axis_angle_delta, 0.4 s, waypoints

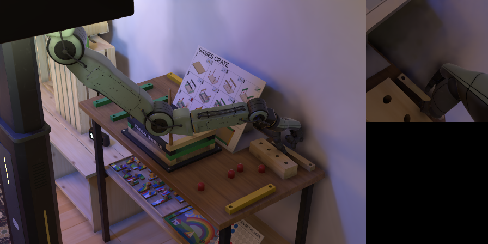R 778 -373 46, 16 -18 -97, 99 -2 16, 15, tips 19 33 148, 20 82 150, 8 52 90, -13 48 79. Base. Camera -658 -1614 1289, 51 68 -52, 80 -60 0

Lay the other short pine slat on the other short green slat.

position: 1.1 -0.1 -0.8; rotation: 0.96 -0.26 0.05 0.1; gripper: 2.0; thumb: 0.1 -0.5 0.1; index: -0.1 0.0 0.0; middle: 0.0 0.0 0.0; ring: 0.0 0.0 0.0
